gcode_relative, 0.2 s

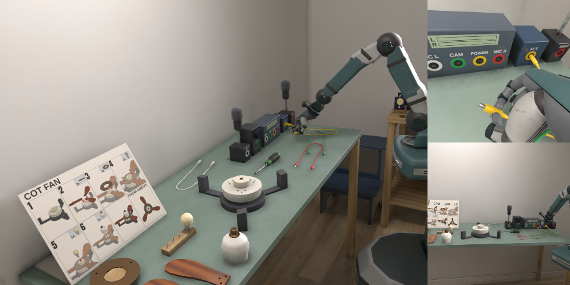R 577 -141 40, 28 40 -87, 50 -84 -22, 0, tips 18 34 106, 20 55 108, 7 45 62. Base. Camera 463 1680 746, 27 -89 -37, -96 -25 -10

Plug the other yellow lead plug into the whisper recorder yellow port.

G91 G1 X10.0 Y-1.2 Z-1.6 A7.7 B4.8 C-10.7 S0.0
